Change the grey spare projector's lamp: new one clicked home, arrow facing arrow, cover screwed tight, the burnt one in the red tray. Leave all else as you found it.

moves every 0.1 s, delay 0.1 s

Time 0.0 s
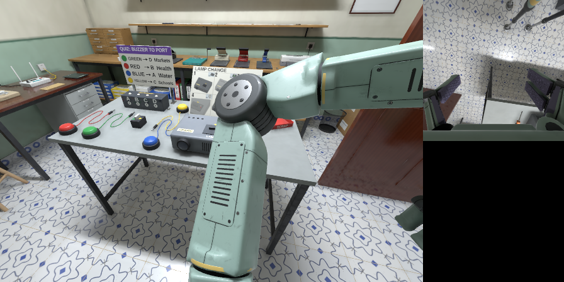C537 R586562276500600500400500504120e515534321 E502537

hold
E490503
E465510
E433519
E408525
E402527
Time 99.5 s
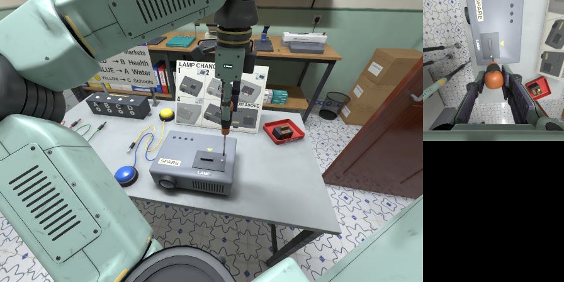C545 R509560338500600500525500597032e436526293 E473545

R500500500
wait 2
R498504497e496506502
R495508495500501500500e492513504
R496508497e493514506
R499506499499501500500e497511507
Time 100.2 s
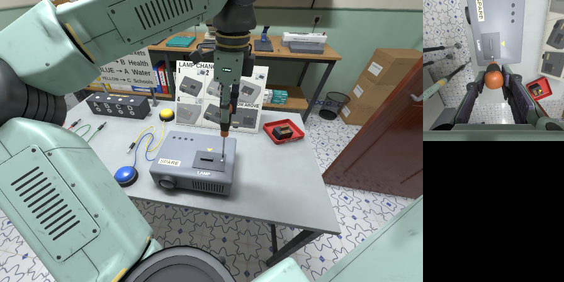C545 R508562337500600500526500596032e433530295 E473545

R501508500e498508505
R500509500500504500500e498507504
R500506500500524500500e498515511
R500506500500545500500e499520515
R501506501499556500500
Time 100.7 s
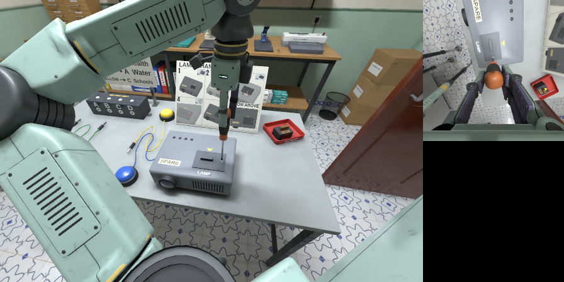C545 R508564337500600500549500587032e433536300 E473545

R501506501499560500500e501522517
R501505500499560500500e500511508
R500505499500561499500e497503499
R500505499500560499500e497500497
R500505500499560500500e499504501
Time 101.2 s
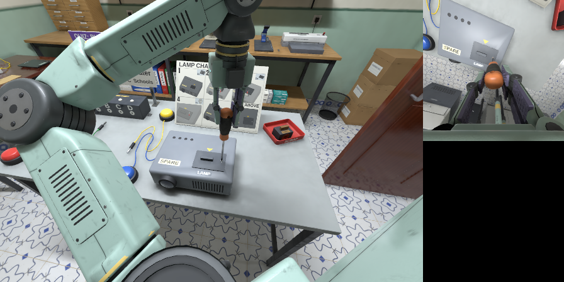C545 R508564337500600500600500496032e433540303 E473545

R500505500499561500500e499505502
R499505500499561500500e497504500
R499505500499560500500e497501498
R499505500499560500500e498503500
R499505500499560500500e498503500
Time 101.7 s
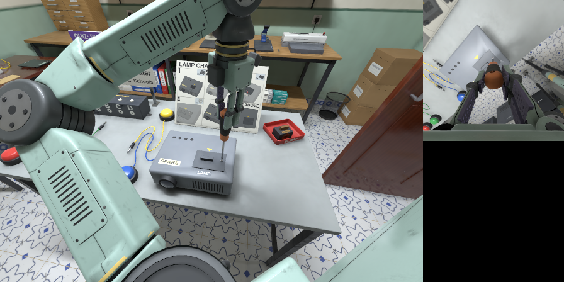C545 R508564336500600500539500408032e433541304 E473545

R499505500500560500500e498502499
R499505500500560500500e497502499
R499505501499560500500e498502500
R499505501499560500500e498503500
R499505501500561500500e498502499
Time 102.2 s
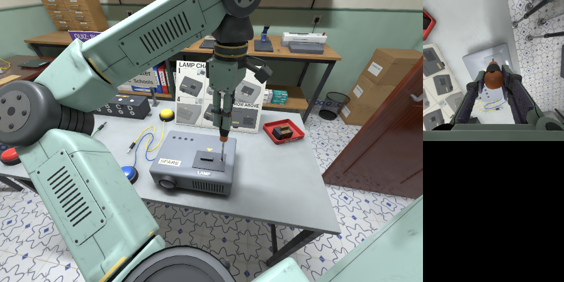C545 R508564336500600500435500424032e433541304 E473545

R499505501500561500500e498502499
R499505502499560500500e498502499
R500505502499559500500e499503501
R500505502500560500500e499503501
R500505501500560500500e500512508
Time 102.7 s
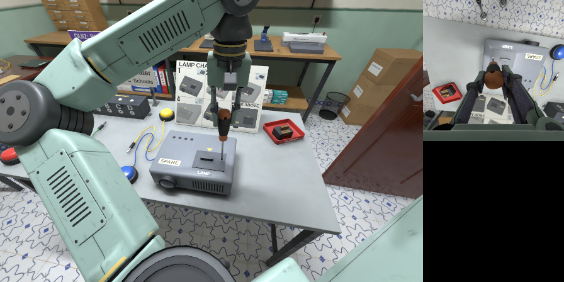C545 R507564336499600500403500525032e433541304 E473545

R500505501500556499500e502519513
R500505502499536500500e501514509
R500505501499514500500
hold
hold
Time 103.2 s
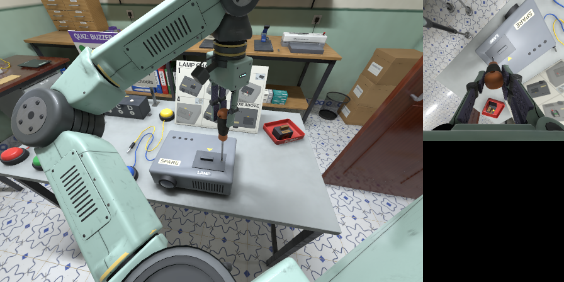C545 R507564337500600500439500579032e434546307 E473545

R500500501
R500496501500496500500e500492495
R500495500500475500500e497481486
R500496498501453500500e495472478
R500499499501443500500e496470474
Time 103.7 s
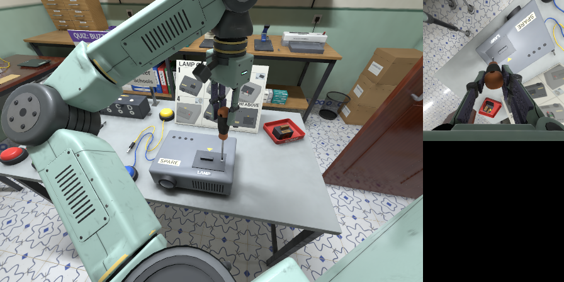C545 R507563337500600500427500569032e433542304 E473545

R499500499500440500500
R500499499500441499500e500482484
R500499499501440500500e499494494
R500500499500440500500e500500500
R501500500500441500500e500501501
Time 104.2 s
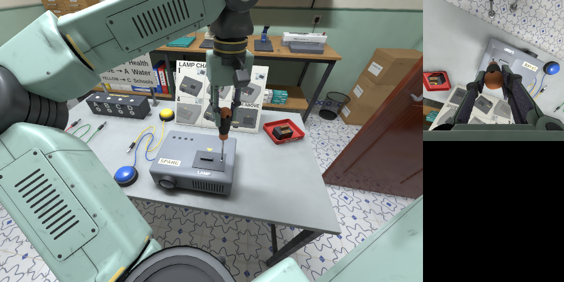C545 R507563336499600500410500456032e433530295 E473545

R501500500500441500500e500500500
R501500500500441500500e500499499
R501500500500439500500e500502502
R501500500500441500500e500503503
R501500500501441500500e500501501
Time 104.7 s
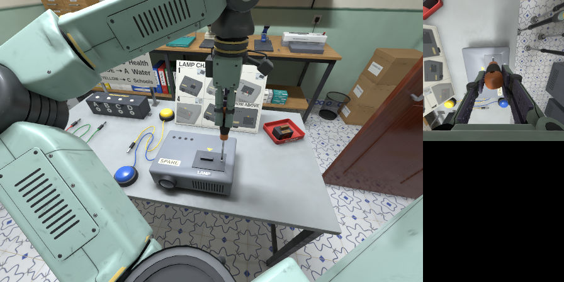C545 R508563336500600499500499400032e433531295 E473545

R501499500501440500500e500499500
R501499501500441500500e501500501
R500500501500440500500e501501502
R500501501500440500500e500501501
R500500501500441500500e500501501
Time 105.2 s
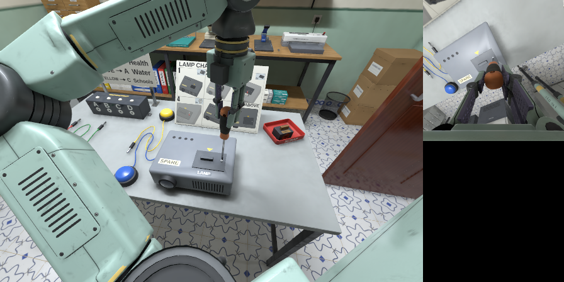C545 R508563336500600500585500447032e433531296 E473545

R500500501500441500500e501500501
R500500501500440500500e500499500
R499500500500442500500e500499499
R499499500500444500500e500501500
R500499500500465500500
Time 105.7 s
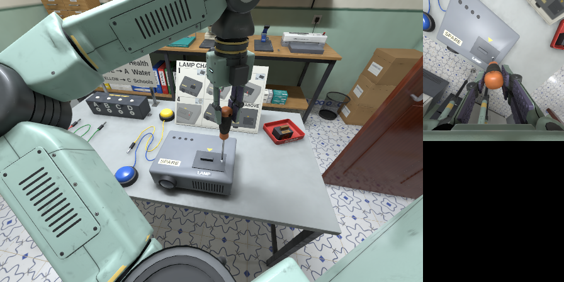C545 R508563337500600500585500552032e433531296 E473545

R500500501500486500500e501500501
R500500500
hold
R500501500
R500504500500502501500
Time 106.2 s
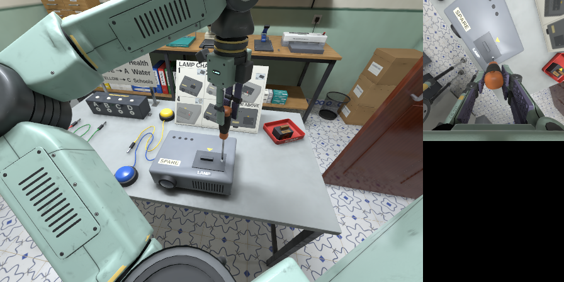C545 R508563337500600500564500576032e433531296 E473545

R500507499500506501500
R500506499500525500500
R500505500500546500500
R500504500499557500500e500526520
R500504500499559500500e500520514
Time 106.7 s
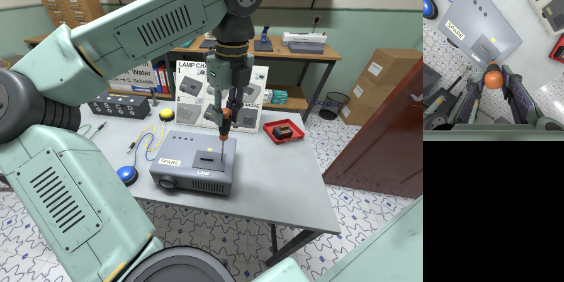C545 R508564337499600500592500539032e433538302 E473545

R500504499499561500500e499510506
R500504499499560500500e498502500
R499504500499559500500e498499497
R499504500499561500500e498504501
R499504500499561500500e499505502
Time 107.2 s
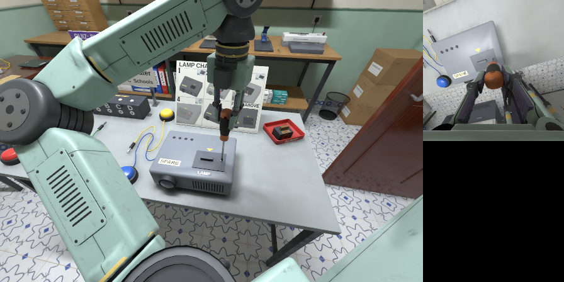C545 R508564336500600500575500434032e433541303 E473545

R499504500499560500500e499502500
R499504500500560500500e498501498
R499504500500560500500e498502500
R499504500500560501500e499501500
R499504501500561501500e499502500
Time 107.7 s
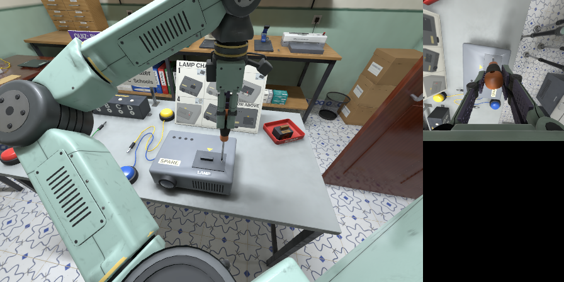C545 R508564336500600500473500404032e433541303 E473545

R499504501500560500500e498502499
R499504501500560500500e498502500
R499504501500561500500e499502500
R499504502500560500500e499501499
R500504502500560500500e499500499
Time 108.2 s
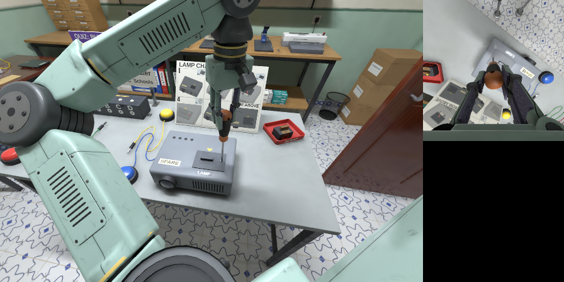C545 R508564336500600500402500482032e433541303 E473545

R500505502500560500500e500505503
R500504501500560500500e502518513
R500504501500556500500e502518513
R500500501500535500500e501505504
R500496500500508500500
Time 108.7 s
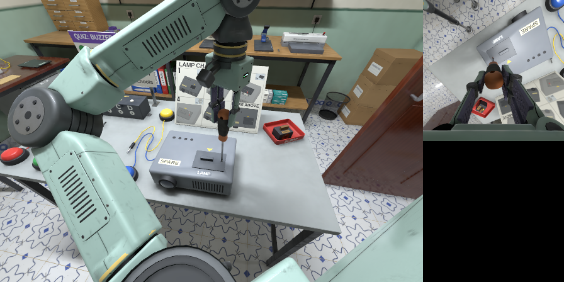C545 R508565336500600500436500576032e434545307 E473545

R500495500500477500500
R500497500500453500500e497472479
R499499499500442500500
R499499499501442500500
R500500500501442499500e499482483
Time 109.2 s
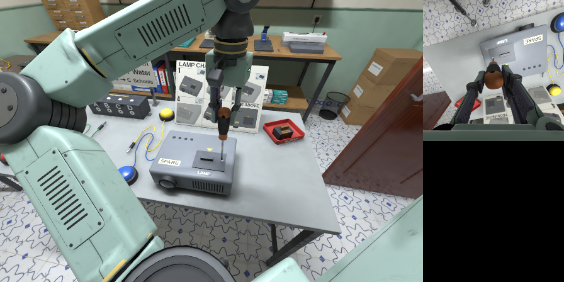C545 R507563336499600500402499521032e433532297 E473545

R501500499501441499500e500494494
R500500499500440500500e500500500
R500499500500441500500e500500501
R501499500500442500500e500500500
R501500500500442500500e500499499
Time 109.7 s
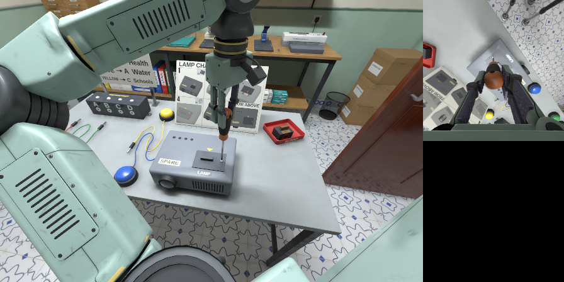C545 R508563336499600500430500429032e433531295 E473545

R501500500500440500500e500499499
R501500500501441500500e500499499
R501500500501440500500e500502502
R500500500500441499500e500504504
R500500501500440499500e500503503
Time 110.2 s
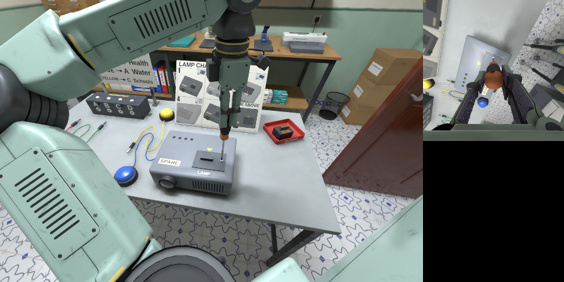C545 R508563336500600500543500410032e433531295 E473545

R500500501500441500500e501502502
R501499501500441500500e501501502
R500499501500440500500e501501502
R500500500500440500500e500498499
R500501500500441500500e500500500
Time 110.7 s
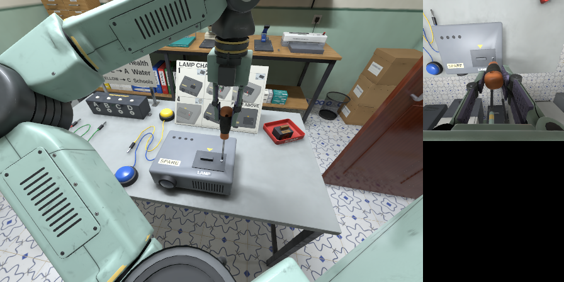C545 R508563337500600500599500488032e433531296 E473545

R499500500500441500500e500501501
R499499501500444500500e500500500
R499499501500465500500e500500500
R500500500
R501500500500498500500
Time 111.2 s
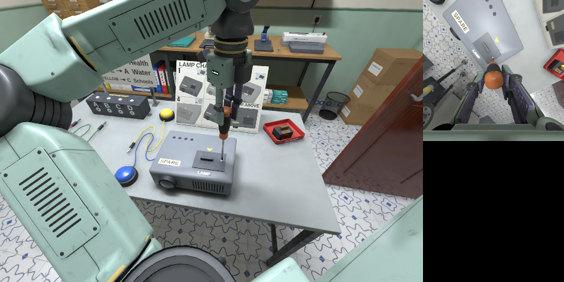C545 R508563337500600500566500575032e433531296 E473545

hold
R500500500
hold
R499504499500501500500
R499508499500506501500
